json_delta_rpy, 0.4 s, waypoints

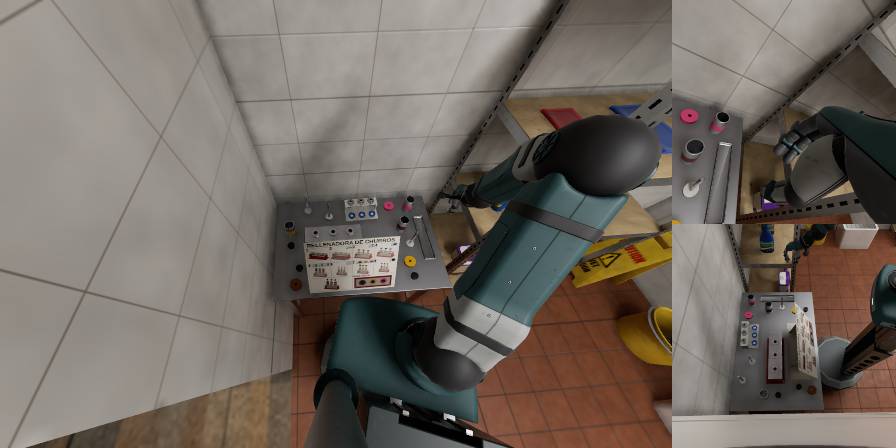R 580 -119 439, 0 0 -100, 97 -25 0, 34, tips 15 22 125, 24 71 125, 6 71 125. Base. Camera 6 188 1131, 49 12 -86, 24 -97 0

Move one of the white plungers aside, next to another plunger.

{"arm": {"position": {"x": -0.4, "y": 1.2, "z": 0.0}, "rotation": {"roll": -0.2, "pitch": 0.0, "yaw": -0.1}, "grip": 0.36, "thumb": {"thumb_x": 0.1, "thumb_y": -0.4, "thumb_z": 0.1}, "index": {"index_x": 0.0, "index_y": 0.2, "index_z": 0.0}, "middle": {"middle_x": 0.0, "middle_y": 0.2, "middle_z": 0.1}}, "base": {"forward": 0.0, "left": 0.0, "turn_left": 13.3}}
